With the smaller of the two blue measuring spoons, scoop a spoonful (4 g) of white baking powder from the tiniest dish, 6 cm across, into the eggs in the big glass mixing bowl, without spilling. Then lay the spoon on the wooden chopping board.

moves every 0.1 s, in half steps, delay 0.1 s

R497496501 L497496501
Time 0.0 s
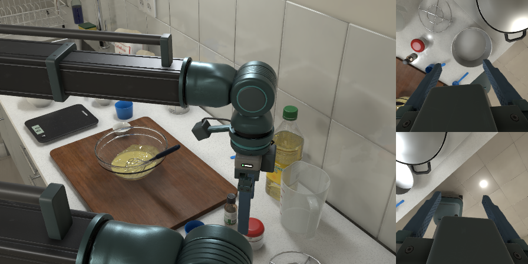C534 R503639309500600500480500402080e478576313 L520639392500600501479501402080e496576396

L498496513498494499500
R496496499 L501496532497486501500
R493496500 L500496555494478501500
R491496499 L500496577493468500500
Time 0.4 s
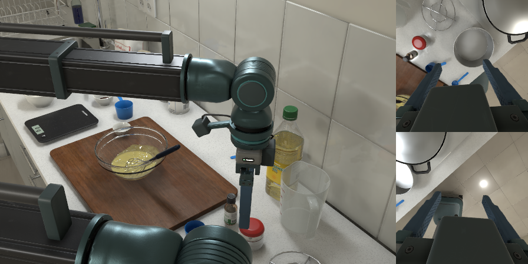C534 R502639309500600500480500402080e477576313 L521639398499600498488498401080e496576403

R488496500 L497494599491458499500
R488496500 L496494615488450500500
R488496500500502500500 L492494622488446500500
R488496497 L488492621487446501500
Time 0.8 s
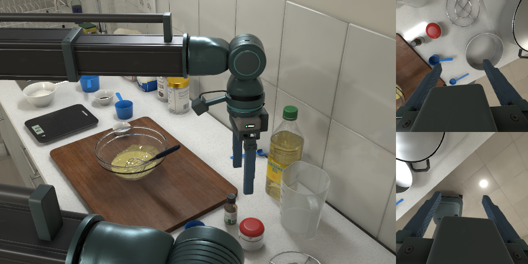C534 R500639308500600500479500402080e476576313 L520639422502600490524490404080e494576428

R488496497 L483492620486446500500
R488496497 L480492621486446500500
R487496498 L473492621487446501500
R488496497 L470490619487444501500
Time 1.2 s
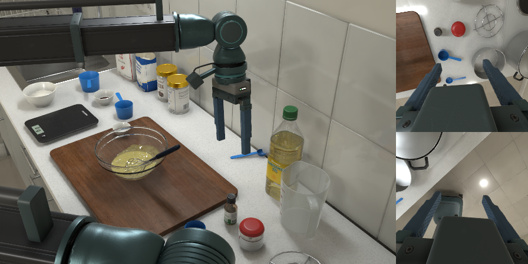C534 R498639308500600500479500402080e473576312 L516638449507598481561481423080e487576456

R488496497500502500500 L465490618487444501500
R488496497 L462490616487446501500
R486496496 L458488616486446500500
R486496496 L453488612484444499500
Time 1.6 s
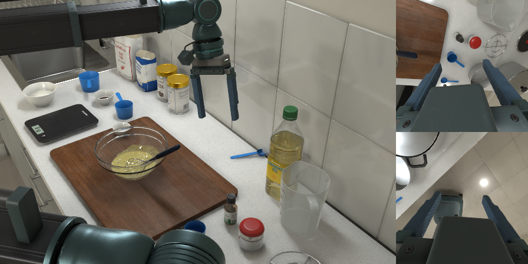C534 R496639307500600500478500402080e472576312 L510637471514596476585476453080e479576475

R488496497 L449486610483444501500
R488496497 L445486610483444501500
R488496497500502500500 L440486606483444501500
R488496497 L435486606483444501500
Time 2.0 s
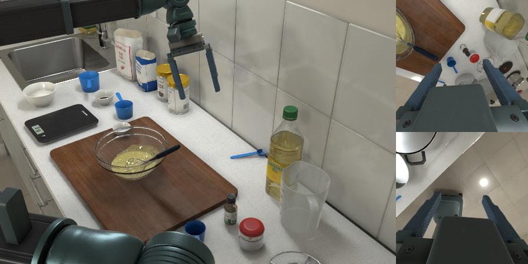C534 R494639307500600500478500402080e470576311 L499634496525593472596473496080e464576498

R486496496 L432486604483446501500
R486496496 L430484600481446500500
R488496497 L425482597479444498500
R487496498 L419482595479444498500
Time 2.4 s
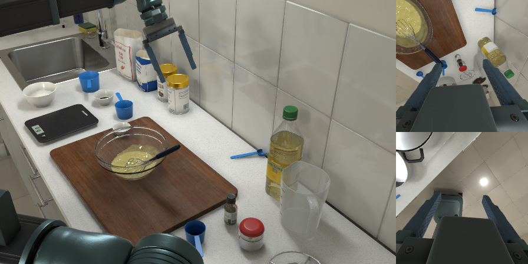C534 R491639306499600500477500403080e467576311 L484632519537588472588476540080e445576518

R487496498 L416482591479446498500
R488496497500502500500 L414482587481446497500
R488496497 L411482585479444496500
R486496496 L407480580477446495500
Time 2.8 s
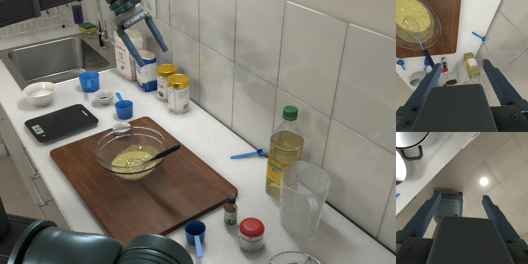C534 R489639306499600500477500403080e465576311 L464628541552583477558485580080e417576535

R488498497 L410482572479450496500
R489498498 L417484561482456495500
R491498496 L433486547484464495500
R492498497 L449488534488474497500
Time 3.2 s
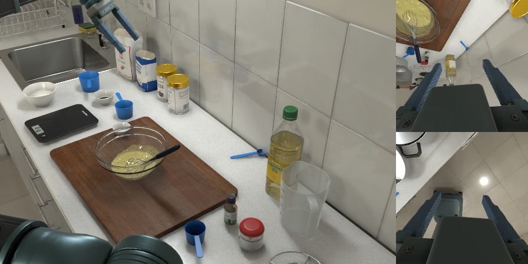C534 R487639305499600500477500403080e463576311 L447625555561578484528497596080e397576543

L469492518494484498500
L487496506498494499500
hold
hold
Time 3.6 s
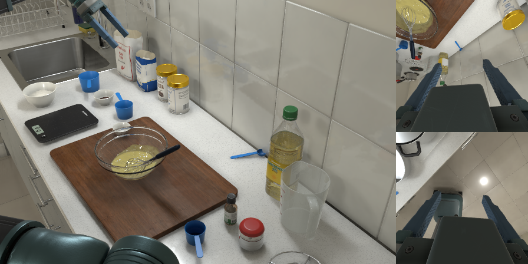C534 R487639305499600500477500403080e463576311 L443624558563577486521500598080e393576544

R497498498
hold
hold
R495498497 L497496498
R493498496
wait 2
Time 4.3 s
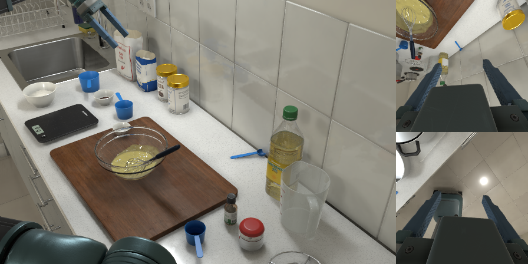C534 R486639305499600500477500403080e462576310 L443624558563577486521500598080e393576544

L497498498
R498498499
R498502499 L497500498
R498508499e497510501 L497508498e500510500
R498518499e497520501 L498516499e500520500
R498526499e497528501 L498526499e500528500
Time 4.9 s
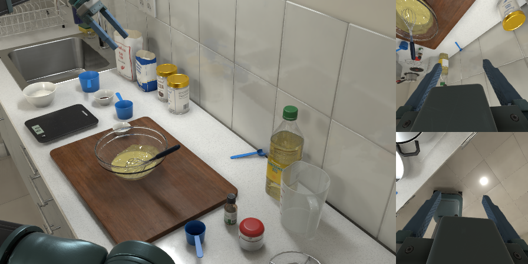C534 R486641305499600500477500403080e462578310 L443626558563577486521500598080e393578544

R497534498e497536501 L498534499e500536500
R497542498e497540501 L497542498e503540499
R497550498e497544501 L497548498e506544499
R498554499e497544501 L498552499e506544499
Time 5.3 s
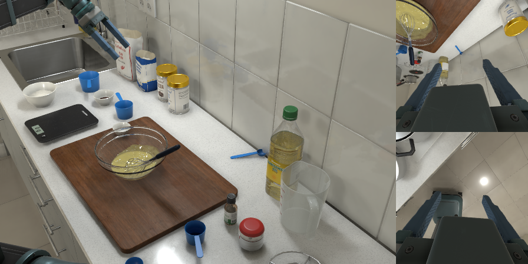C534 R486649305499600500477500403080e462585310 L443634558563577487521500598080e393585544

R498554499e497544501 L498550499e504544501
R498554499e497542501 L497550498e503542499
R498554499e497542501 L497548498e500542500
R497554498e497544501 L498546499e500544500
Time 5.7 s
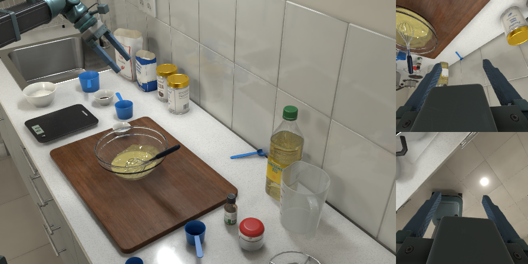C534 R486659305499600500477500403080e462595310 L443645558561578487521500598080e394595543

R497556498e497544501 L498548499e502544501
R498556499e497544501 L497548498e503544499
R498556499e499544502 L497548498e503544499
R498556499e497544501 L498548499e502544501
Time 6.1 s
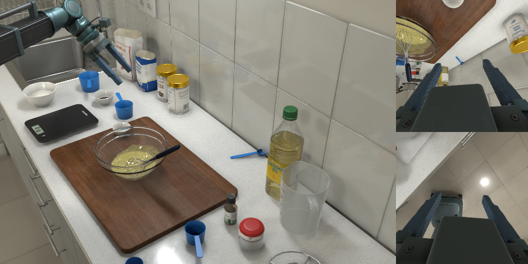C534 R486670305499600500477500403080e462607310 L443656558561578487521500598080e394607543

R498556499e497544501 L498548499e502544501
R498556499e497544501 L498548499e502544501
R497554498e497542501 L498546499e500542500
R497554498e497544501 L497546498e500544500
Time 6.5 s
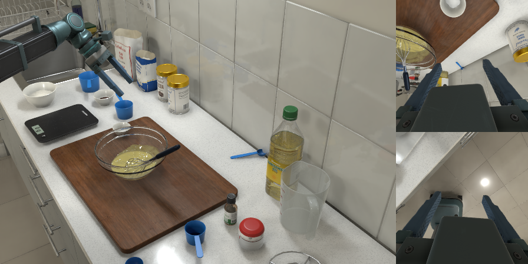C534 R486679305499600500477500403080e462615310 L443665558561578487521500598080e394615543

R498554499e497544501 L497548498e500544500
R498556499e497544501 L498548499e502544501
R498556499e497544501 L498548499e502544501
R498554499e497544501 L498546499e500544500
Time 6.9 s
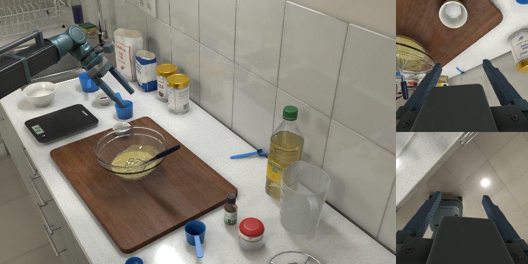C534 R486690305499600500477500403080e462627310 L443676558561578487521500598080e394627543

R498552499e497544501 L497546498e500544500
R498554499e497542501 L497548498e502542501
R498552499e497544501 L498546499e502544501
R498548499e497544501 L498542499e499544502
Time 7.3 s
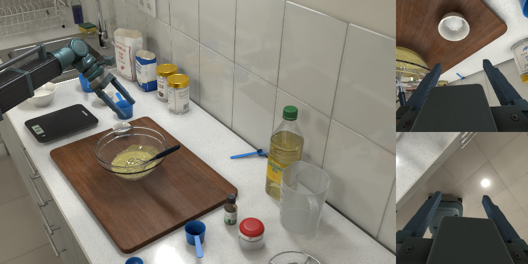C534 R486700305499600500477500403080e462637310 L443686557562578487521500598080e394637543

R497540498e497542501 L497534501e493542503
R497526498e497528501 L497522501e496528502
R498512499e497514501 L498510499e499514502
hold
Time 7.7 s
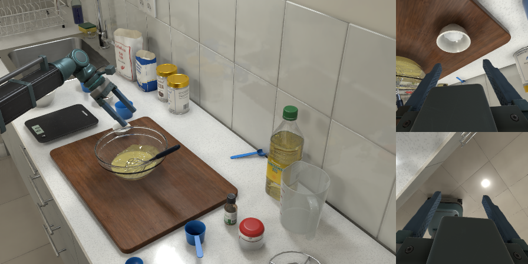C534 R486706305499600500477500403080e462643310 L443692558563577486521500598080e393643544

hold
L473496494
L452496490
L463496490
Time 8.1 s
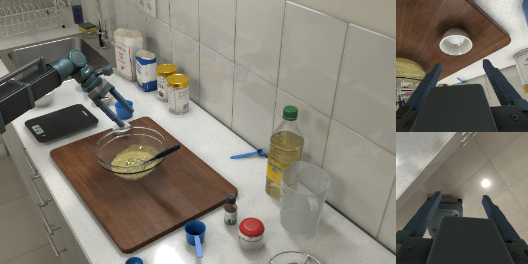C534 R486707305499600500477500403080e462644310 L438692557563576487521500598080e388644542

hold
R498498499
hold
hold
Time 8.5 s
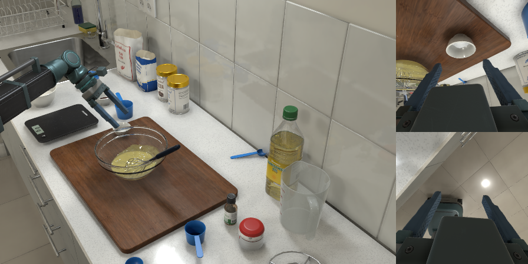C534 R486707305499600500477500403080e462644310 L436692556563577486521500598080e387644542

hold
R498502499 L498502499
R498516499e497518501 L498516499e502518501
R498532499e497534501 L498532499e502534501
R498540499e497542501 L498540499e500542500
R498536499e497540501 L498536499e499540502
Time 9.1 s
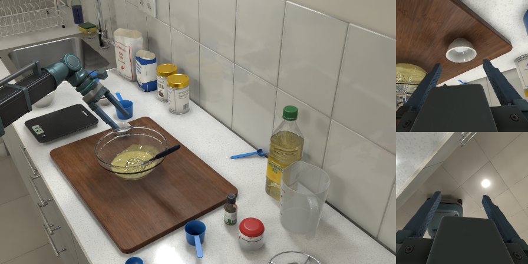C534 R486712305499600500477500403080e462650310 L436697556563577486521500598080e387650542

R498524499e497526501 L498522499e499526502
hold
hold
hold
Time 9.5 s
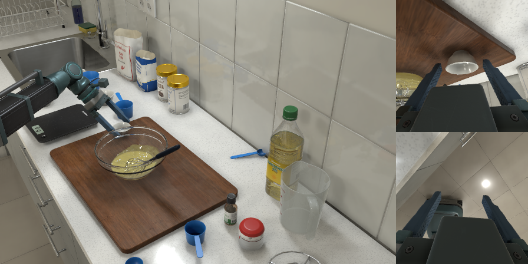C534 R486716305499600500477500403080e462654310 L436702556563576486521500598080e387654542

hold
L498498499500500500496
hold
hold
L498498499500500500496
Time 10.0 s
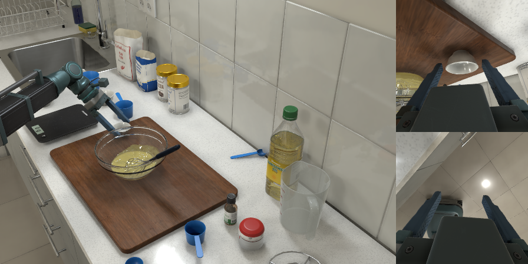C534 R486716305499600500477500403080e462653310 L436702556563577486521500598076e387653542

hold
L497496498500500500496
hold
L498496499500500500496
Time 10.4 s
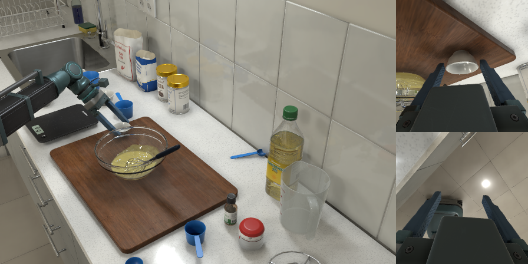C534 R486716305499600500477500403080e462653310 L436702556563577486521500598068e387653542

hold
L498498499500500500496
hold
L498496499500500500496
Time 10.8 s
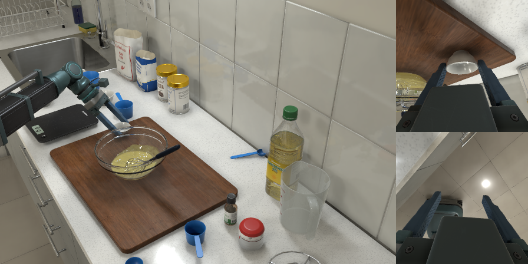C534 R486716305499600500477500403080e462653310 L436702556563577486521500598060e388653542

hold
L498496499500500500496
hold
L498488499499500494500
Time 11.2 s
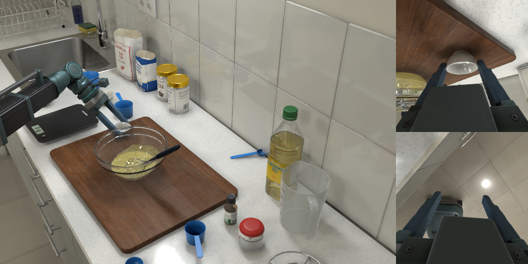C534 R486716305499600500477500403080e462653310 L436702556563577486521500598059e388653542

L498478499499500487500
L498470499499502483500
L498466499502504479500
L500458500503508473500
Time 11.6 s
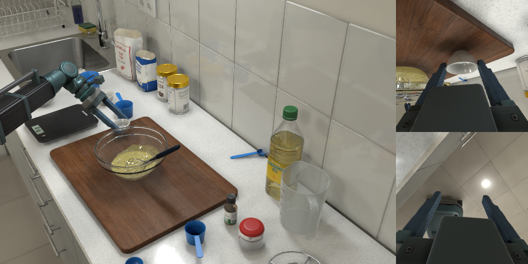C534 R486716305499600500477500403080e462653310 L437697556571569485523498597059e383653543

L501444498508512467500
L501430498510512459500
L499416497512512453500
L499406497514512449500
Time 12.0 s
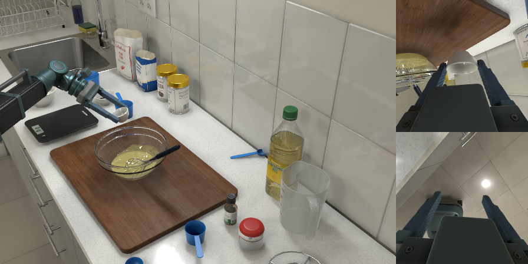C534 R486716305499600500477500403080e462653310 L437683556587547482529484594059e376653544

L500400500515510448500
L501396498518508447500
L498394499518506447500
L498392499515504448500
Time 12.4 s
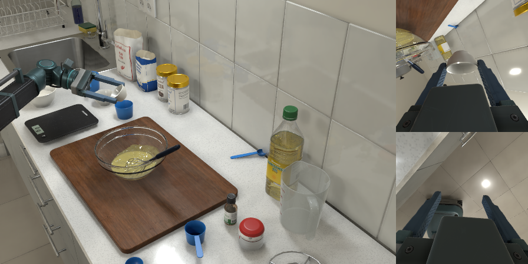C534 R486716305499600500477500403080e462653310 L437662556597513480524461589059e370653545

L498392499515502448500
L498398499513498451500
L499408497510496456500
L499426497507498464500
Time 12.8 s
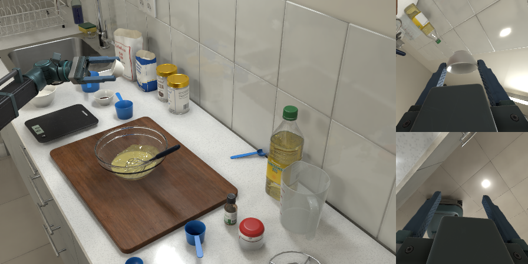C534 R486716305499600500477500403080e462653310 L437641556596480480507447585059e371653545

L498444499506498473500
L498458499506498480500
L497466498507496483500
L497476498505496489500
